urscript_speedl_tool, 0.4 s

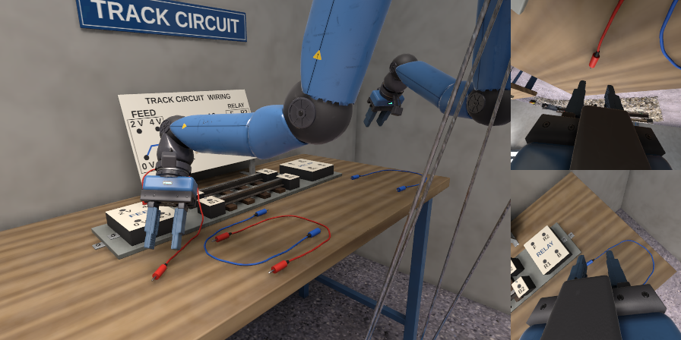R 407 132 1099, -12 77 63, 98 0 19, 38. L -179 271 523, -7 82 -57, 100 6 -4, 38. Base. Camera 342, -1 26 97, 100 4 0

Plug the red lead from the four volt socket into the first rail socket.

speedl(in_tool([0.000, 0.000, 0.000, 0.00, 0.00, 0.00]), a=5) # right
rq_move(151) # right
speedl(in_tool([0.083, -0.026, 0.058, 0.11, -0.28, 0.37]), a=5) # left
rq_move(153) # left
set_base([0.000, 0.000, 0.000])
